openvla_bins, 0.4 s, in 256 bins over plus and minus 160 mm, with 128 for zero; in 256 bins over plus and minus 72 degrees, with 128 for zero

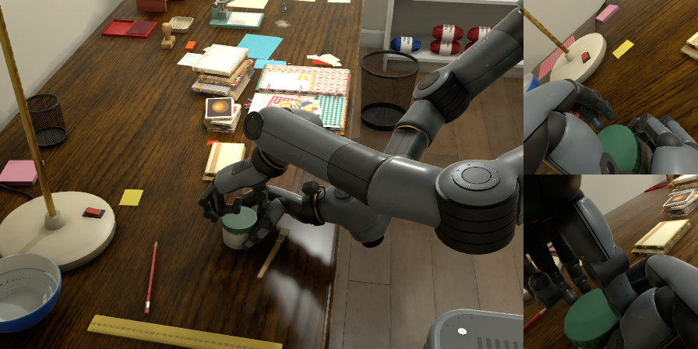R -41 96 1171, -80 60 8, -35 -57 74, 57, tips 15 1 124, 26 74 124, 6 74 124, -14 43 57. L -43 71 1147, 2 81 59, 99 7 -12, 67, tips 22 -6 124, 28 -90 125, 6 -90 125, -13 -40 66. Camera 1544, -1 -80 -59

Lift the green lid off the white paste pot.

128 128 128 128 128 128 110 128 128 128 128 128 128 128 128 128 128 128 128 129 128 128 128 129 128 162 128 128 128 127 136 128 128 136 128 128 128 128
